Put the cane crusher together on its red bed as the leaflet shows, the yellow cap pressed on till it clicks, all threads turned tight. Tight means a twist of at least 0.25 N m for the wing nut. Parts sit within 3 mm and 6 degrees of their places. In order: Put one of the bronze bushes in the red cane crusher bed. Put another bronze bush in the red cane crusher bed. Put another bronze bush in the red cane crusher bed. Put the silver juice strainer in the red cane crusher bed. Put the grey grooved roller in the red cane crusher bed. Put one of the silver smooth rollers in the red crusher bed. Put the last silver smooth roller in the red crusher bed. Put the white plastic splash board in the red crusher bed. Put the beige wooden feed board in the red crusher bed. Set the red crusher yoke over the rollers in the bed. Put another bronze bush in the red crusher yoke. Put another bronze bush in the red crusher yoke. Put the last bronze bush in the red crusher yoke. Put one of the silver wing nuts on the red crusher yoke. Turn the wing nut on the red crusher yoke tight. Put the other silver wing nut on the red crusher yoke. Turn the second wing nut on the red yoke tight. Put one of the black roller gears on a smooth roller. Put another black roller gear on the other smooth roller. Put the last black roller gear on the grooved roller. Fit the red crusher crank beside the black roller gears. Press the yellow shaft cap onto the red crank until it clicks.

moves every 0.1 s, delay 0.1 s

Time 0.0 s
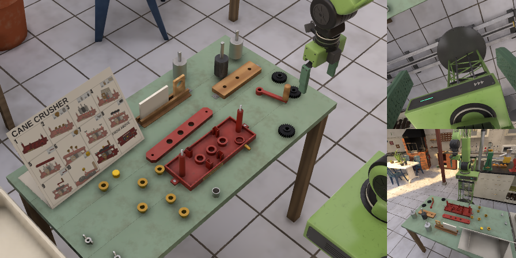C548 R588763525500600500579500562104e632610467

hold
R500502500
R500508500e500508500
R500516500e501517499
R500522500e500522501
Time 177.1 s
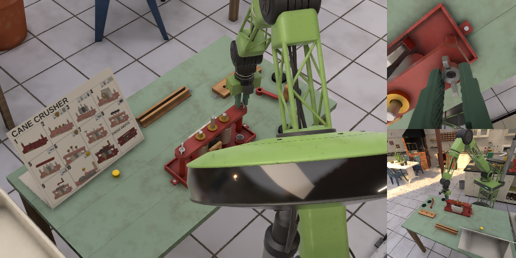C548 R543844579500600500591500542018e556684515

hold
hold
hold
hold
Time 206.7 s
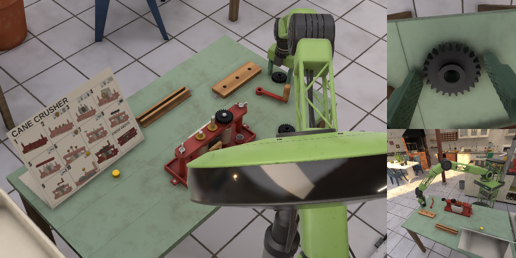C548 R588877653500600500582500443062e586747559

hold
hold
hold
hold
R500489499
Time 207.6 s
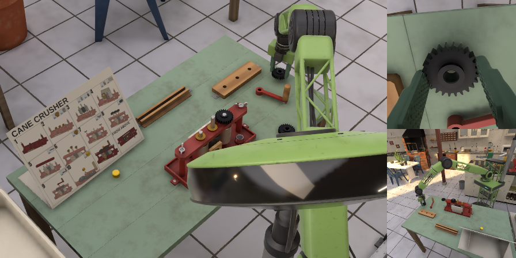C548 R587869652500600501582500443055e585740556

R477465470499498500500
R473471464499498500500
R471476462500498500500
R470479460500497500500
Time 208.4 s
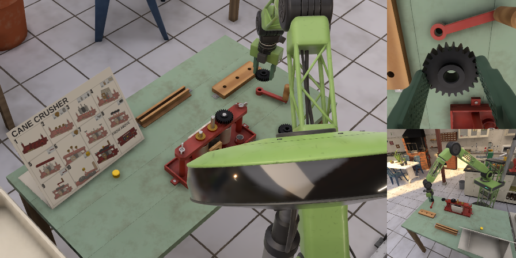C548 R563846619500600501586500448055e569702533

R469483459500497500500
R469483459500497500500
R469482459499498500500
R469482459499498500500
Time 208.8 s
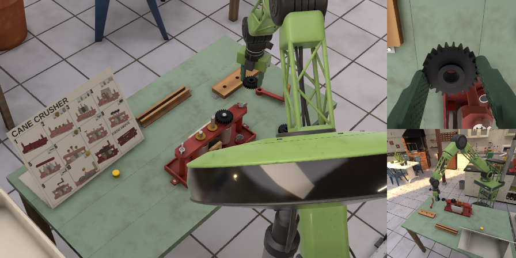C548 R552840604500600501587500451055e563692524

R470483460500497500500
R470483459
R469482459499498501500
R469482460499497500500
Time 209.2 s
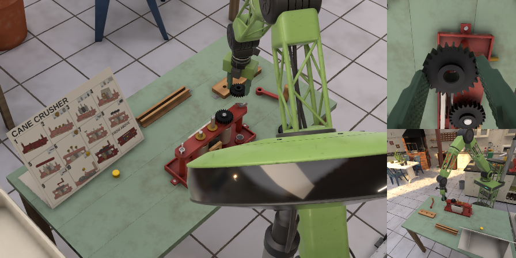C548 R538832585501600501589500454055e555681512

R469483460499497500500
R469483459499497500500
R470483459
R469487459500498500500
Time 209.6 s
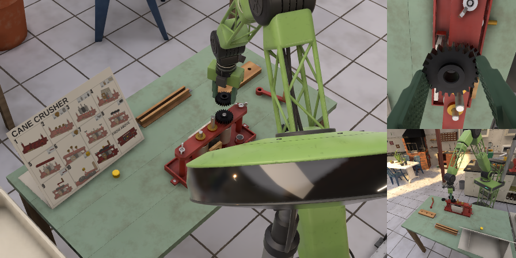C548 R525825568500600500591500458055e548672498

R470492461500497500500
R473499465
R477507470499498501500
R483517478
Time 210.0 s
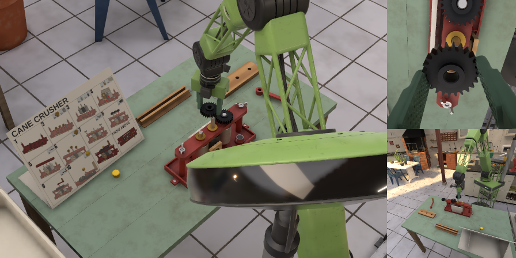C548 R513822550501600501592500461055e541666487

R488523484500499500500
R493525491
R497523496
R500513499
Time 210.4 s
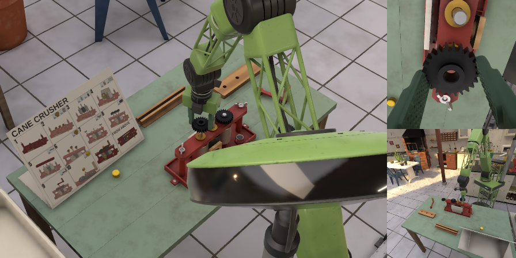C548 R507831543500600500593500463055e534669489

R500504500
hold
hold
hold
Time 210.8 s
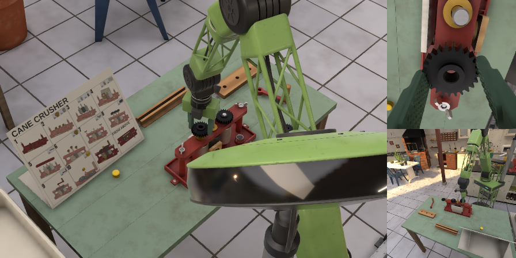C548 R507835543500600500593500463055e533671491

hold
R500500500
R500501500
R499503500
R499504500
R500505500
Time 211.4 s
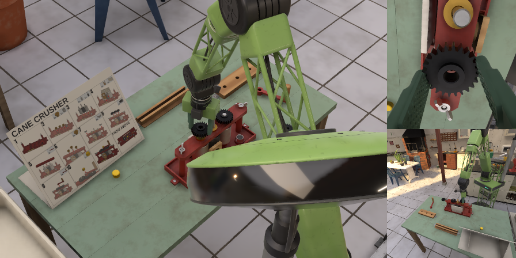C548 R507836543500600500593500463055e532672492

R501505499
R500505500
R500505500
R500505500
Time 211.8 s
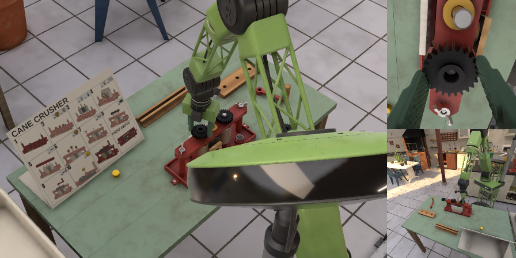C548 R507838543500600500593500463055e532673493

R500505500
R500505500
R500505500
R500504500
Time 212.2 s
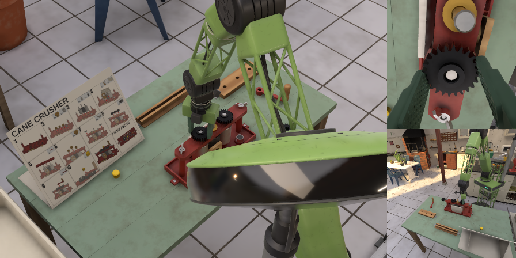C548 R507841543500600500593500463055e531675496

hold
hold
R500499500
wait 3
R500500500500500500512
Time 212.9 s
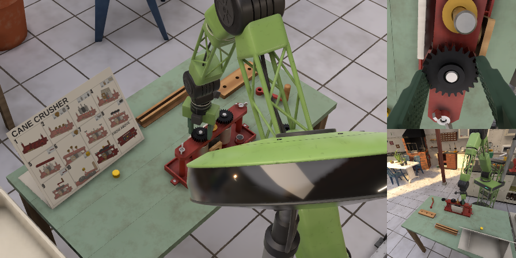C548 R507842543500600500593500463055e531675496

hold
hold
hold
R500498500
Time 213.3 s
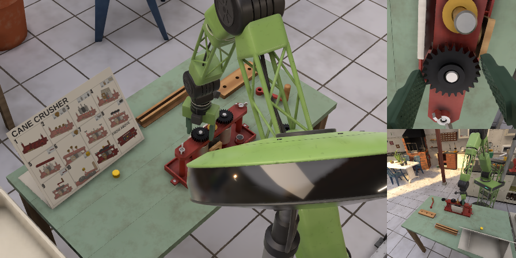C548 R507842543500600500593500463067e531675496

R500491500
R500482500500500500513
R502471500
R506465502
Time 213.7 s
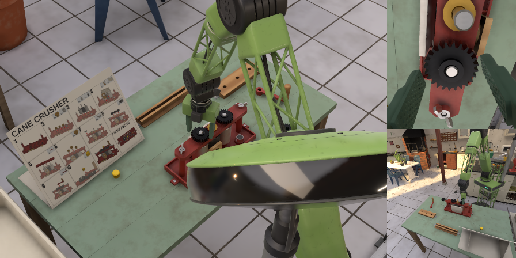C548 R507837543500600501593500463067e532673493

R513465505500501500500
R519472508
R526483511500502500500
R532492514500503500500
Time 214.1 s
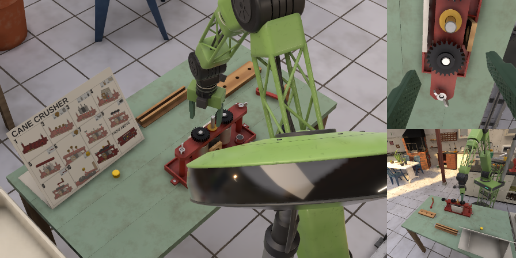C548 R512823545500600501592500462080e540665485

R538502516500503500500
R542510518500504500500
R545517519500504500500
R547520519500504500500
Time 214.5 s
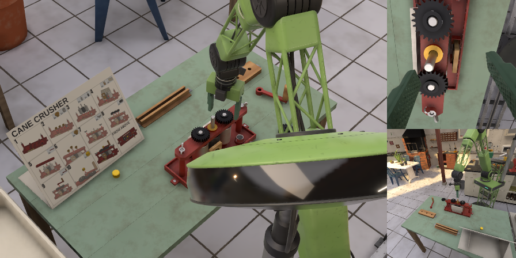C548 R528823552500600501590500457080e550665489

R547522519500504500500
R546522520500504499500
R546522520500504499500
R546522519500504500500
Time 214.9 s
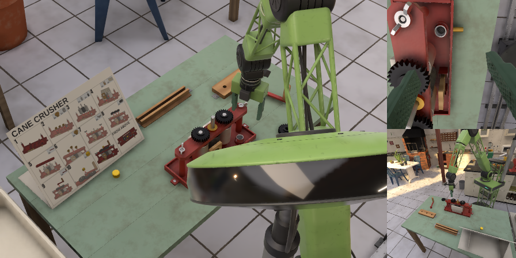C548 R548833560500600500588500452080e560671501

R546523519500504500500
R545525519500504499500
R543529518501504499500
R540532517501503500500
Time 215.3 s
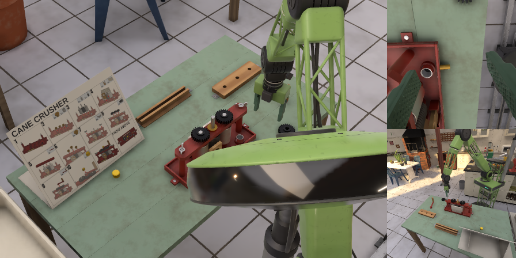C548 R568843569500600499585500447080e573679512

R534537514500502500500
R527539511500502500500
R516535507
R508527503501501499500
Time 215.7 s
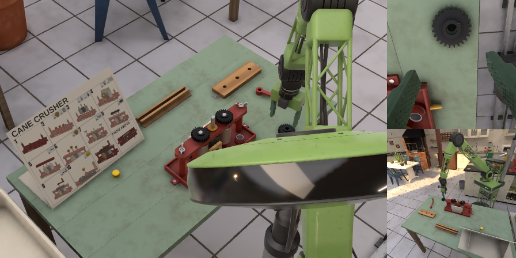C548 R583859575499600500582500443080e583691525

R502515500
hold
R500499500500500500500
hold
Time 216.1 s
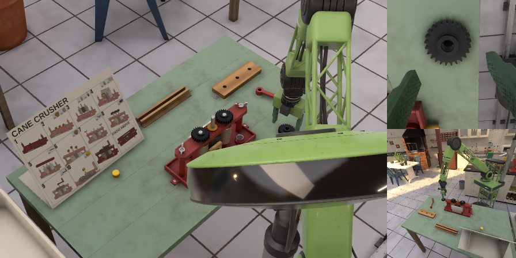C548 R585866576500600500582500443080e584697530

hold
R505507506
R509514513
R507520511
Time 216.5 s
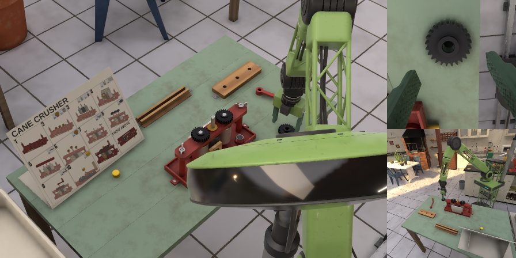C548 R586867577500600500582500443080e585698530

R503520505
R501519501
R501515500
R500508500
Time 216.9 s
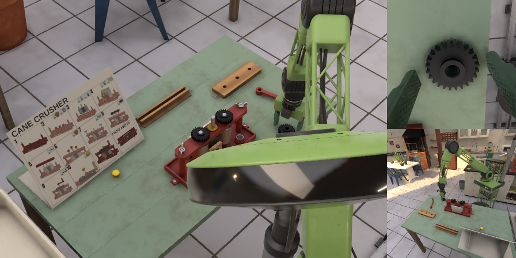C548 R588875580500600500582500443080e586705536

R500502500
hold
R500500500500500500464
R500500500
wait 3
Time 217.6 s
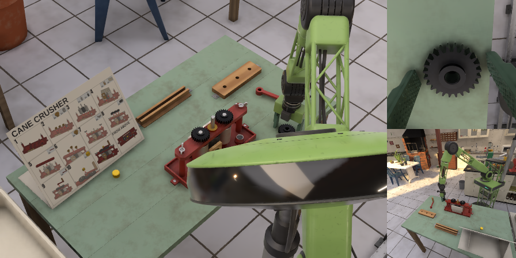C548 R588877580500600500582500443080e586707537

hold
hold
hold
hold
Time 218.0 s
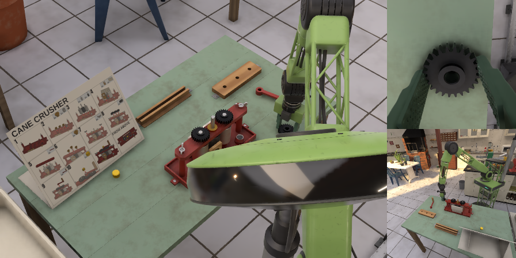C548 R588877580500600500582500443056e586707537

hold
hold
hold
R500490500
R499478499
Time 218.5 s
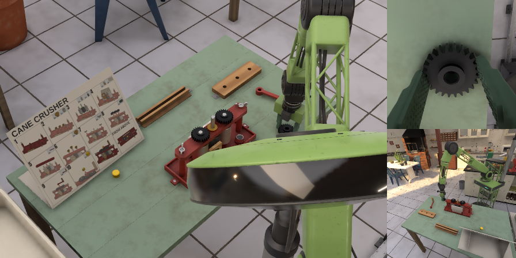C548 R588877580500600500582500443055e586707537

R494465498500501500500
R489458496
R483456493500502500500
R477457491500503500500
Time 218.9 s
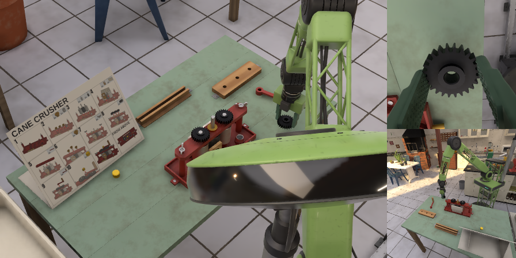C548 R583859578500600500581500441055e583693526

R470462490500503500500
R465465487500503500500
R461469485500504500500
R458472485499505501500
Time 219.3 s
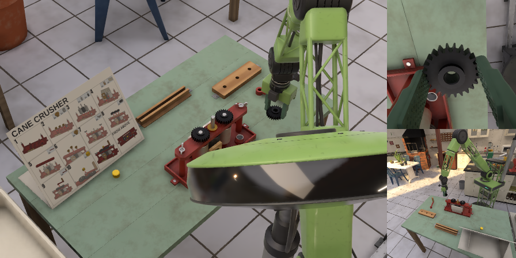C548 R571846573500600501578500438055e576683517

R457474485499505501500
R457476484500505500500
R456476483500505500500
R456477484500504500500
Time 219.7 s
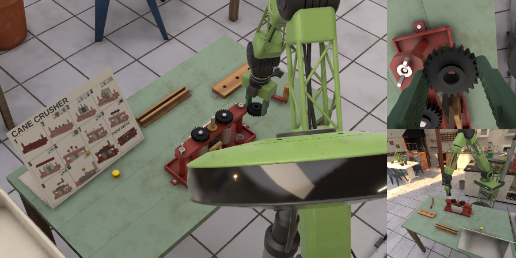C548 R552835566500600500573500432055e564675506

R456477484500504500500
R456478484500505501500
R455481483499505501500
R456485484499505500500
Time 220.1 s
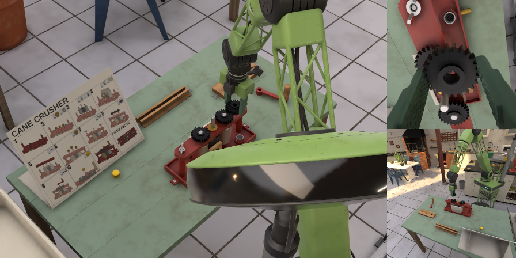C548 R533825559500600500568500427055e554668495

R462493486500504500500
R472501489500503501500
R484510494
R493514498500501500500
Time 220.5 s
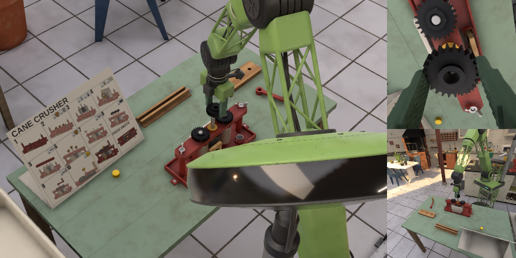C548 R518823553500600500564500423055e545667490

R497509500
R499502500
hold
hold
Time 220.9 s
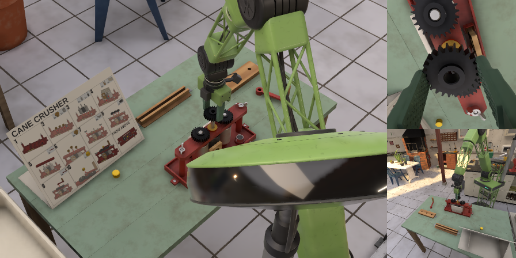C548 R517827553500600500564500423055e542669492

hold
R500501500
R500503500
R500505500
R500505500
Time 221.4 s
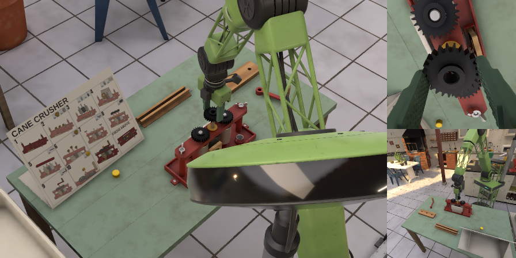C548 R517828553500600500564500423055e542669493

R500505500
R500505500
R500505500
R500505500
